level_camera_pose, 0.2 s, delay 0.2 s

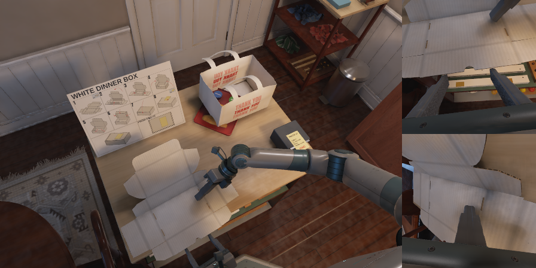R 35 1086 348, -55 76 -33, 66 64 39, 0. L 39 1112 170, -37 70 61, 86 0 51, 90. Base. Camera 1106, 3 86 51, 100 -4 0
R509772337445576467566564539000 L510778292463570561586500551090 B500500500

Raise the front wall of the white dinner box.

R509774337445576467566564539000 L507769297464571561586500551090
